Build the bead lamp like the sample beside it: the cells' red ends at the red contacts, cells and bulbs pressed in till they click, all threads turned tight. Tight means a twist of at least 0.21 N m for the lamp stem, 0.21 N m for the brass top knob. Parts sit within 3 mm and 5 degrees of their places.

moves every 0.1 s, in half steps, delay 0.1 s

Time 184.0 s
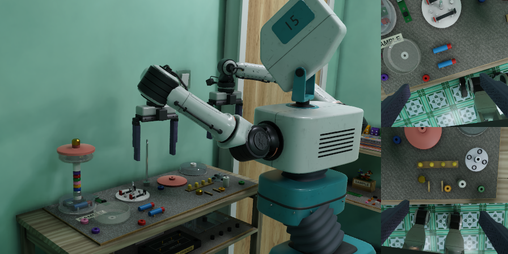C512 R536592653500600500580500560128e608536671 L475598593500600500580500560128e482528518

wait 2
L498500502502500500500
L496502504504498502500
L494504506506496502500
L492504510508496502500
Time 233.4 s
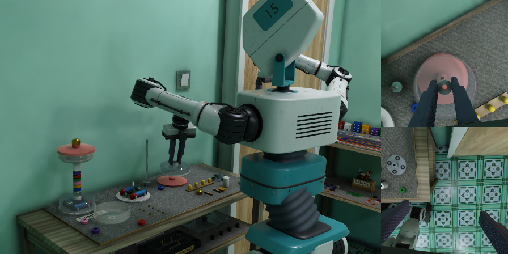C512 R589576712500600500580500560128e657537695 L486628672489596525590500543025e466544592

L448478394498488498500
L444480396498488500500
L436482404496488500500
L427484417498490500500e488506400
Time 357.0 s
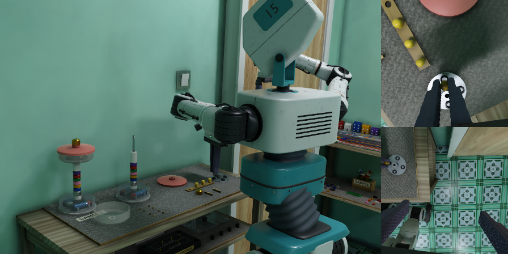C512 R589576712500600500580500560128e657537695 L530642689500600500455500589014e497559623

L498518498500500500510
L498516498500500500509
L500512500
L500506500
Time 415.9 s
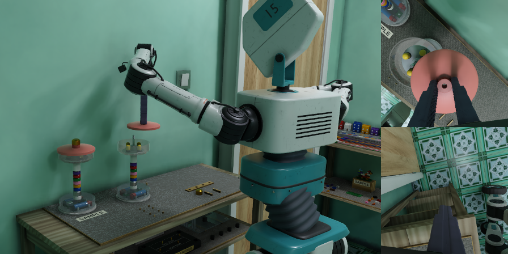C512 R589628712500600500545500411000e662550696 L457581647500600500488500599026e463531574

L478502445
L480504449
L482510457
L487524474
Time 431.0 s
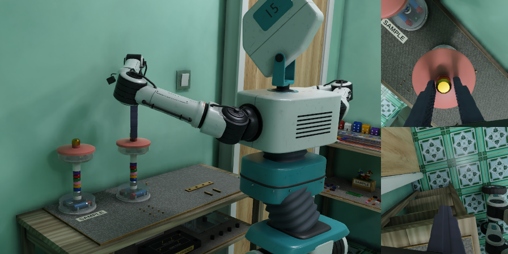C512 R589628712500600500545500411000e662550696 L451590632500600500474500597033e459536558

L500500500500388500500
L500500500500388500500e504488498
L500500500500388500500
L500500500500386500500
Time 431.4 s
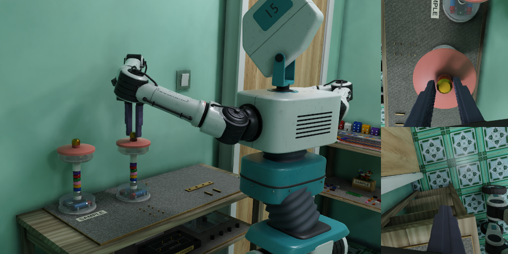C512 R589628712500600500545500411000e662550696 L451590632500600500410500543033e459534558

L500500500502386500500e504488498
L500500500502388500500
L500500500500388500500
L500500500500388500500
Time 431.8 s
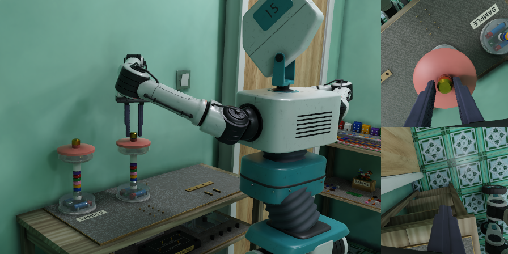C512 R589628712500600500545500411000e662550696 L451590632500600500409500459033e460531558

L500500500500388500500e506484500
L500500500500388500500
L500498500500388500500
L500500500500388500500
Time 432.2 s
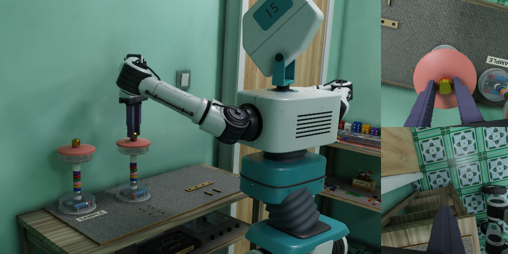C512 R589628712500600500545500411000e662550696 L451590632500600500471500404033e461529558

L500500500500388500500e508484502
L500500500500388500500
L500498500500390500500
L500500500500400500500
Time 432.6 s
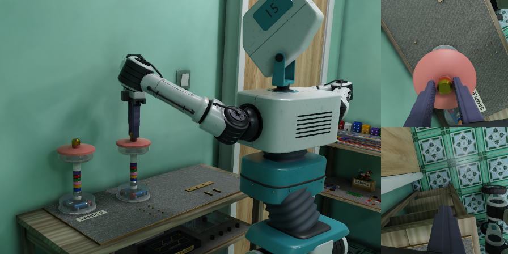C512 R589628712500600500545500411000e662550696 L451590632500600500554500416033e463526558

L500500500500416500467e508484502
L500500500500450500500
hold
L500500500500498500500
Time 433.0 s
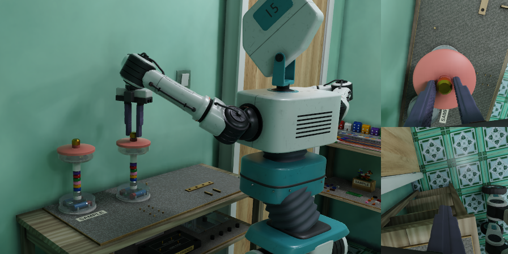C512 R589628712500600500545500411000e662550696 L451590632500600500592500461033e464523558

hold
hold
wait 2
L500502500500536500500
L500504500500572500500
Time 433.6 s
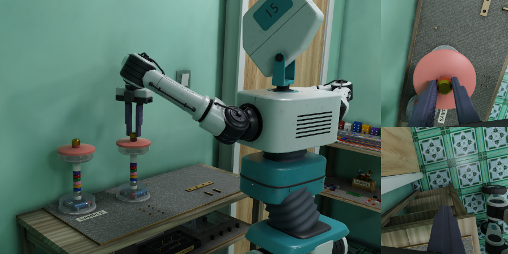C512 R589628712500600500545500411000e662550696 L451590632500600500593500462027e464523558

L500504500500594500500
L500504500500606500500
L498504500500610500500e494512500
L498504500500610500500
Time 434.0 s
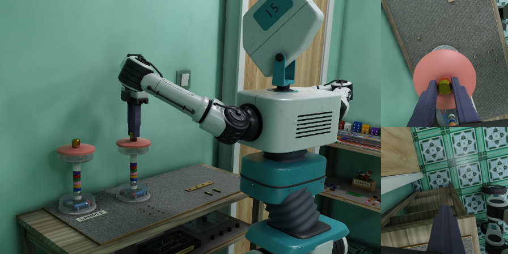C512 R589628712500600500545500411000e662550696 L451590632500600500549500413027e462526558

L498504500500612500500
L498504502500612500500
L498504502500612500500e496510502
L498504502500612500500
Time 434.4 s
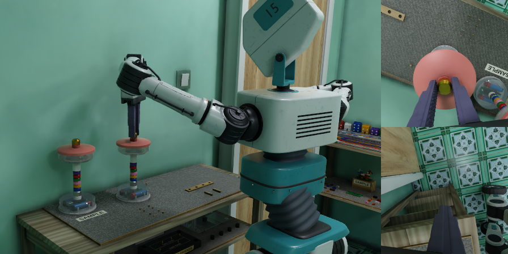C512 R589628712500600500545500411000e662550696 L451590632500600500467500406027e461529558

L498504502500610500500
L498504502500610500500
L500504502500612500500e496510502
L500504502500612500500
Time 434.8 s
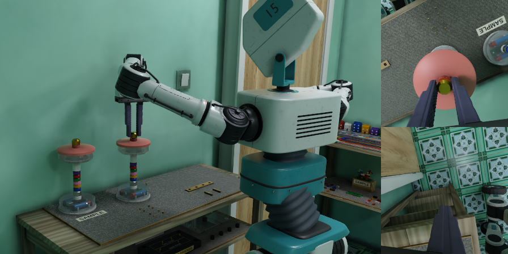C512 R589628712500600500545500411000e662550696 L451590632500600500407500462027e460532558

L500504502502612500500
L500504502502612500500e496510498
L500504504500612500500
L502504504500612500500
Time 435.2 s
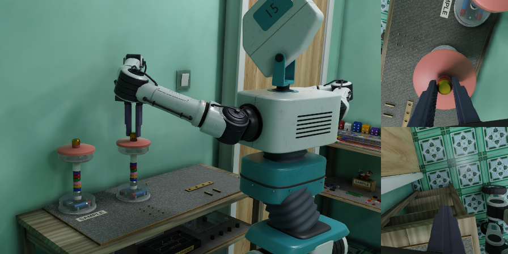C512 R589628712500600500545500411000e662550696 L451590632500600500411500545027e459534558

L502504502500612500500e498508500
L502504502502612500500
L502504502500612500500
L502504502500612500500
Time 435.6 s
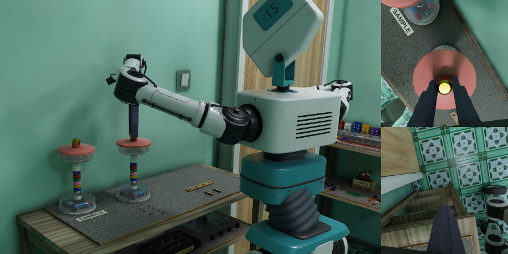C512 R589628712500600500545500411000e662550696 L450590632500600500475500597027e459536559

L502504502500612500500e498506500
L502504502500610500500
L504504500500600500500
L502504500500584498510
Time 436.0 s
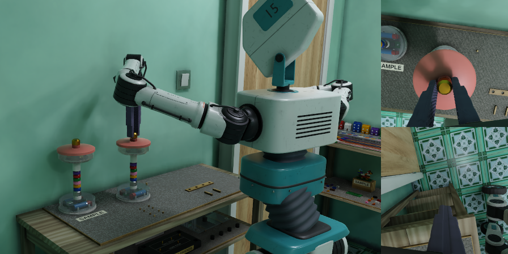C512 R589628712500600500545500411000e662550696 L450590632500600500556500583027e458537559

L502502500500550498506
hold
L502500500500502500500
hold
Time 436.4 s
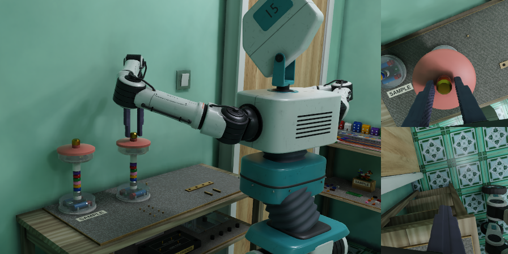C512 R589628712500600500545500411000e662550696 L451590632500600500584500555037e458539559

hold
hold
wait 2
L500500500500464500500e502492498
L500500500500428500500
